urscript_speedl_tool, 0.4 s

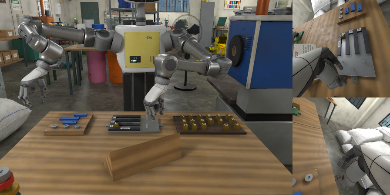R -476 345 892, 1 100 0, -69 0 -72, 29, tips 15 28 134, 25 73 135, 7 73 135, -11 44 72. L 50 408 906, 29 94 18, 80 -34 49, 15, tips 15 -29 134, 17 -72 136, 7 -48 78, -11 -44 71. Base. Camera 478, 0 34 94, 100 0 0

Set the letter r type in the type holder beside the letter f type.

speedl(in_tool([0.000, 0.000, 0.000, 0.00, 0.00, 0.00]), a=5) # right
rq_move(184) # right
set_thumb([0.000, 0.000, 0.000]) # right
set_index([0.000, 0.000, 0.000]) # right
set_middle([0.000, 0.000, 0.000]) # right
set_ring([0.000, 0.000, 0.000]) # right
speedl(in_tool([-0.115, 0.275, 0.102, -0.08, -0.68, 1.71]), a=5) # left
rq_move(220) # left
set_thumb([0.000, 0.000, 0.000]) # left
set_index([0.000, 0.000, 0.000]) # left
set_middle([0.000, 0.002, 0.003]) # left
set_ring([0.000, 0.000, 0.000]) # left
set_base([0.000, 0.000, 0.000])
